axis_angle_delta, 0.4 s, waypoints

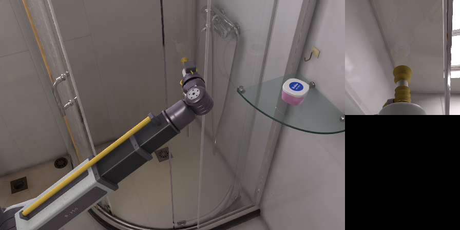R 695 201 1241, 20 98 0, -98 20 0, 0. Camera 319 -654 1958, 25 65 -72, 92 -38 -3

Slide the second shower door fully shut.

position: 0.1 0.7 0.0; rotation: -0.78 0.62 0.05 0.5
